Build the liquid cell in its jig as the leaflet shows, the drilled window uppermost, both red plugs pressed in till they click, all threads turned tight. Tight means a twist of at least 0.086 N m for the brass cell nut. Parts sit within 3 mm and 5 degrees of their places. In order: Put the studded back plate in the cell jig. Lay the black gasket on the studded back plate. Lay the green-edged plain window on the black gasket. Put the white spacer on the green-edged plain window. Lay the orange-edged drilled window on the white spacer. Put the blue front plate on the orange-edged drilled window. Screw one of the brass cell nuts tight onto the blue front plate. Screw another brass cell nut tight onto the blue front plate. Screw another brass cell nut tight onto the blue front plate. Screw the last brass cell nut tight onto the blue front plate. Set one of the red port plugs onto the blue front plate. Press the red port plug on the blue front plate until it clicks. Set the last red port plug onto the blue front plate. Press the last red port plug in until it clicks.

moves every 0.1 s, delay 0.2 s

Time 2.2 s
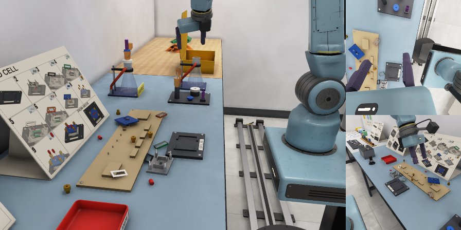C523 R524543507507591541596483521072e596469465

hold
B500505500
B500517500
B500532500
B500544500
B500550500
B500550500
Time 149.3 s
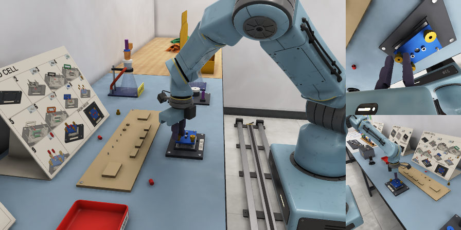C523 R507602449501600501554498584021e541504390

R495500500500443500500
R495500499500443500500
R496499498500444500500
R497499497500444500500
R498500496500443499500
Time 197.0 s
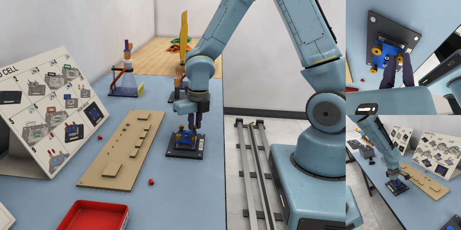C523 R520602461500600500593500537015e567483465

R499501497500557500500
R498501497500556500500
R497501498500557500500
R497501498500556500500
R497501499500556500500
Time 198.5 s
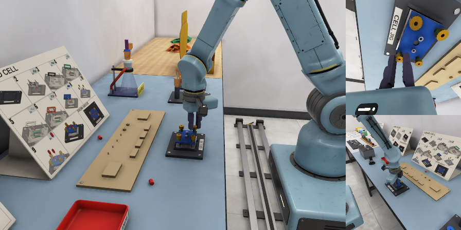C523 R517602461501600499405500469015e556482438

R501501503500556500500
R502501502500556500500
R502501502500555501500
R503501502500556500500
R503501501500557500500
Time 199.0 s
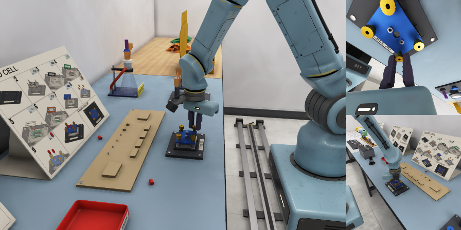C523 R517602462500600500419501559015e552484429

R503501500500556500500
R503501500500556500500
R503501499500556500500
R503501498500557500500
R502501498501550500500
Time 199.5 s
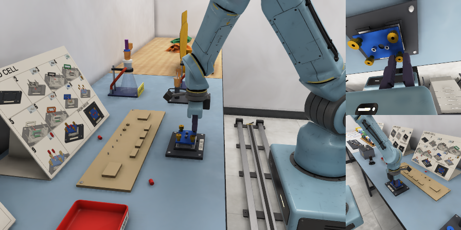C523 R519602463500600500523500597015e548488417

R501501498501539500500
R500501499500524500500
R500501500500510500500
hold
hold
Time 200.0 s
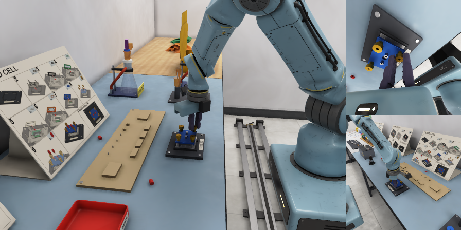C523 R520602462501600501581499559014e542496405

R500501500500499500510
R500501500500499500506
hold
hold
R499500500500498500500
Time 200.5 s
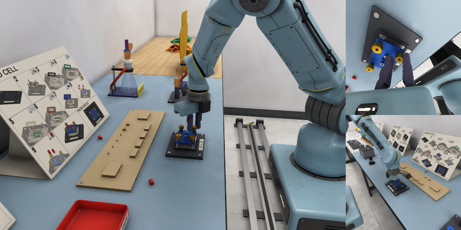C523 R520602462501600501581499558021e542496405

R500500501500487500500
R500500503500474500500
R499500504500460500500
R497499503500450500500
R496499502500445500500
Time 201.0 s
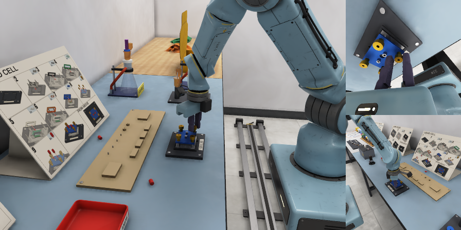C523 R520602463501600501562499578021e543494408

R495500501500445500500
R495500500500444500500
R496500499500444500500
R496500498500444500500
R496500497500444500500
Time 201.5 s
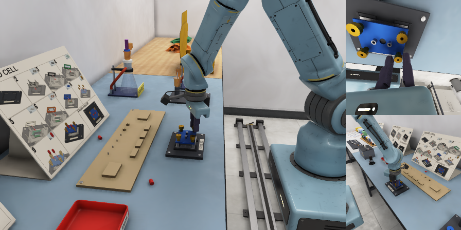C523 R518602463500600500464500593021e549487421

R497500497500445500500
R498500496500445500500
R499500495500445499500
R500500496500444499500
R501500496500445500500
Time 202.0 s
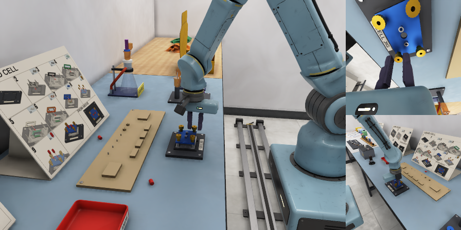C523 R516603461500600499401500514021e553483432

R502500496500445500500
R502500496500445500500
R503500497500444500500
R504500497500444500500
R504500498500444500500
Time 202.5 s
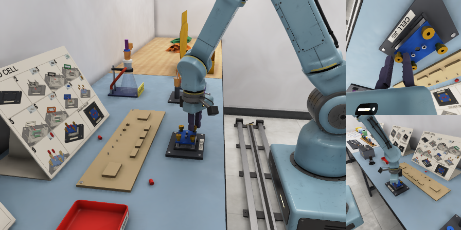C523 R517602459501600499438500421021e557482441

R505500499500444500500
R505500500500445500500
R504500501500445500500
R504500502500445500500
R504500503500444500500
